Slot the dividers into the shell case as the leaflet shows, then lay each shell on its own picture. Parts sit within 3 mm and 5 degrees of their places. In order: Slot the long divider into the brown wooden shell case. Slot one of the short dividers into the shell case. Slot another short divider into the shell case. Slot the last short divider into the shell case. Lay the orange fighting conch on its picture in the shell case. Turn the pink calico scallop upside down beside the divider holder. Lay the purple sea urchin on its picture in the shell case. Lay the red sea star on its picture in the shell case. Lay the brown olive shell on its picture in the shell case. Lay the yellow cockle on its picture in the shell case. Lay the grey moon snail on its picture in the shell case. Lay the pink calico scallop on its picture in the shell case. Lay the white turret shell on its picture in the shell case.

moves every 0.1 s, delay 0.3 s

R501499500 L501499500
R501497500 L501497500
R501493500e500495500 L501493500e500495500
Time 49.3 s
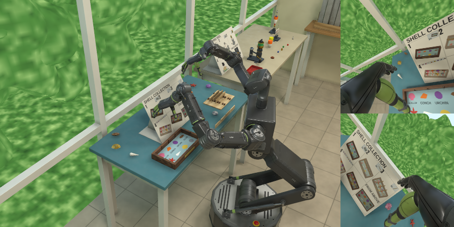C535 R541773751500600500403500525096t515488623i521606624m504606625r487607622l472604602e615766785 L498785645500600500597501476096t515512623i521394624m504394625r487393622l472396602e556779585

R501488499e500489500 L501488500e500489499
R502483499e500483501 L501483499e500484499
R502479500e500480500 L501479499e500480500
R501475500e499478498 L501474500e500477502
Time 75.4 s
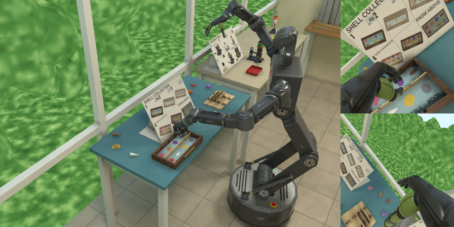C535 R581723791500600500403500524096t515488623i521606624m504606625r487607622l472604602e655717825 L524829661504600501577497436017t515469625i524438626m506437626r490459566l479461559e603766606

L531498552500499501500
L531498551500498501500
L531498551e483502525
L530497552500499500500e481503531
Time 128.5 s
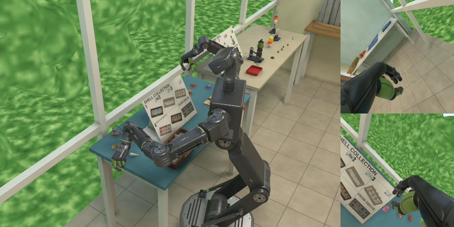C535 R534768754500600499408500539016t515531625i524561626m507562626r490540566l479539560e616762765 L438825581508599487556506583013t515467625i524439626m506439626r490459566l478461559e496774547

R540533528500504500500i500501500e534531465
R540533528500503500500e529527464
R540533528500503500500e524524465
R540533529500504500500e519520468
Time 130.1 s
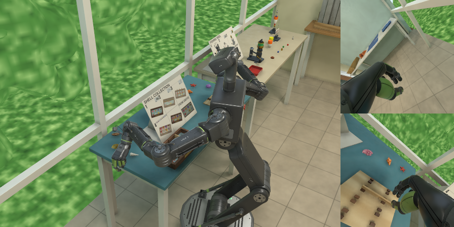C535 R601828802500600499418500557013t515532625i524561625m507560626r490540566l479539560e652794724 L438825581507599487556507583013t515467625i524439626m506439626r490459566l478461559e495774547

R500499499
hold
hold
hold
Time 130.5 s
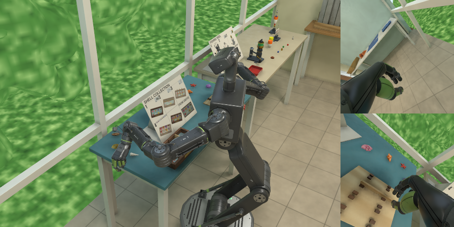C535 R602832803500600499418501557013t515532625i524561625m507560626r490540566l479539560e652793724 L438825581507599487556507583013t515467625i524439626m506439626r490459566l478461559e495774547

hold
R498498499
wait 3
R499507500
R498516501501499500500e499503499
R499521501e500501499
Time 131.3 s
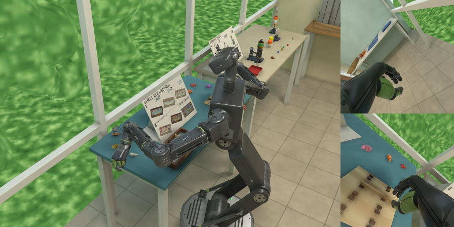C535 R602832803500600499418501557013t515532625i524561625m507560626r490540566l479539560e652793724 L438825581507599487556507583013t515467625i524439626m506439626r490459566l478461559e495774547

R500521500e500500499
R500516499e500501499
R500509499e500501499
hold
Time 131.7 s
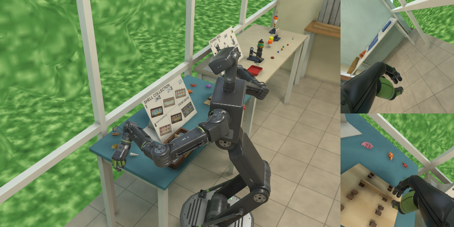C535 R601838804500600500418500557013t515532625i524561625m507560626r490540566l479539560e652794724 L438825581507599487556507583013t515467625i524439626m506439626r490459566l478461559e495774547

hold
R500499499
hold
Rt500506500i500495500m500494500
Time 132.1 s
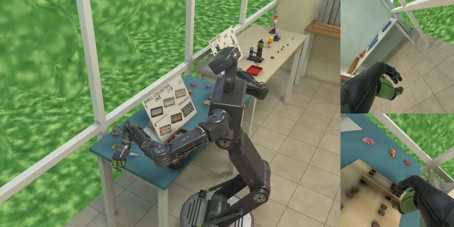C535 R601843804500600500418500557013t515532625i524561625m507560626r490540566l479539560e652794724 L438825581507599487556507583013t515467625i524439626m506439626r490459566l478461559e495774547

R501499499e502497500
R502499500t500506500i500494500m500494500e503494501
Rt500506500i500499500m500494500e502495501
R501499499t500503499i499496499m500498499
Rt500507497i499495498m499496497r500500498l500500498
Rt501508497r500500497
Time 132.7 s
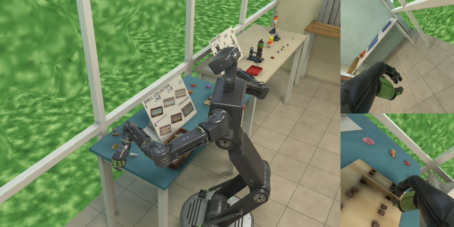C535 R601843804500600500418500557005t515537625i524558626m507555626r490540566l479539560e653792724 L438825580507599487556507583013t515467625i524439626m506439626r490459566l478461559e495774547

Rt501509497i499495498m499494497l501500497
Ri499495499m500494498r500500497
Rr500500497l501501498
Rl500500498
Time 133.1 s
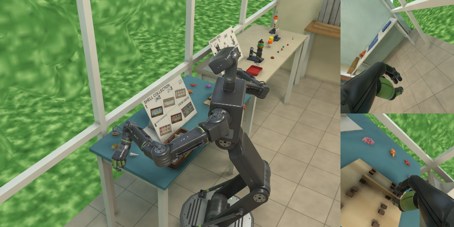C535 R601843804500600500418500557002t515539624i524555625m506555626r490540565l478539558e653792725 L438825581507599487556507583013t515467625i524439626m506439626r490459566l478461559e495774547

Rr500500497l500500498
hold
R501497499r500501498l500501498
R501490499e505489502
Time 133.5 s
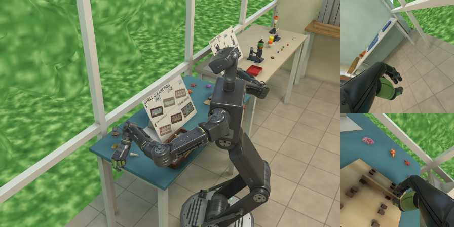C535 R601843804500600500418500557001t515539624i524555626m507555626r490540561l479540555e653792725 L438825581507599487556507583013t515467625i524439626m506439626r490459566l478461559e495774547

R500480498e509478504
R497469495500498500500r500501499l500501499e512468504
R493464490500495501500e511470503
R481473476500487501500e507483499
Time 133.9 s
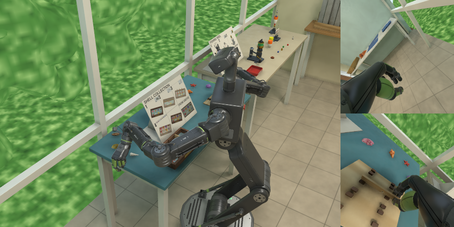C535 R601841804501600500418500557001t515539624i524555626m507554626r490541559l478541553e654790725 L438825581507599487556507583013t515467625i524439626m506439626r490459566l478461559e495774547

R470486462500479500500t500508498r500501499e503496497
R465494455500475500500
R464498452499474500500e501490504
R463499451499474500500e500486508
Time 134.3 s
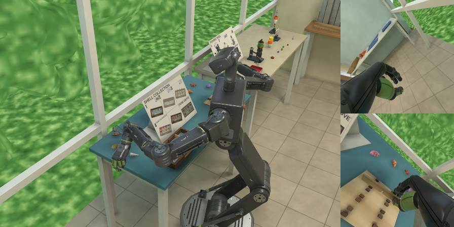C535 R596829797500600501410500544001t515539624i524555626m507554626r490541558l478541552e658779726 L438825581507599487556507583013t515467625i524439626m506439626r490459566l478461559e495774547

R463499451499474500500e497491511
R463499452499474500500e492498515
R463499452499474500500e488501519
R464499452500475501500e486500521
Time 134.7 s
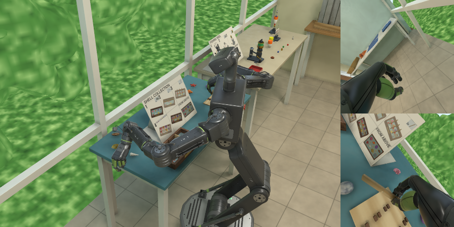C535 R579828776501600501400501507001t515538625i524555626m507554626r490542557l478541552e658775727 L438825580507599487556507583013t515467625i524439626m506439626r490459566l478461559e495774547

R465499452500477501500e482498525
R466499451499478500500e478497529
R467499450499480500500e474496531
R468499449500483500500e469493533
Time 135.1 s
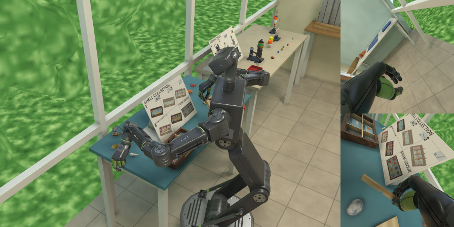C535 R563828755500600501405501469001t515538625i524555626m507554626r490542557l478541552e654775734 L438825581507599487556507583013t515467625i524439626m506439626r490459566l478461559e495774547

R469499449500485500500
R470499449500487501500e451476539
R471499449500488501500e439466540
R472499447500490501500e428471534
